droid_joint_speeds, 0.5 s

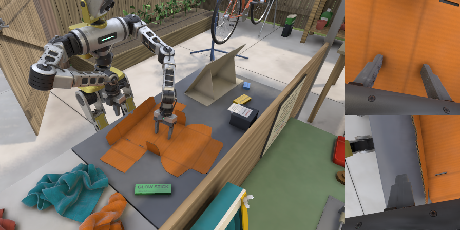R joints 97 43 -120 131 75 -67 -9, 304 -147 898, 3 1 -100, 99 16 3, 0. L joints 71 0 -95 48 87 -62 -33, 529 -45 817, 4 -24 -97, -99 -16 0, 69. Torso joints 448. Base. Camera 1126 -660 1659, -50 58 -64, 75 66 0

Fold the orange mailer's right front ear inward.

[-0.11, 0.60, -0.13, 0.11, -0.36, 0.06, -0.36, 1.00, 0.00, 0.00, 0.00, 0.00, 0.00, 0.00, 0.00, 0.36, 0.000, 0.000, 0.000, 0.000]
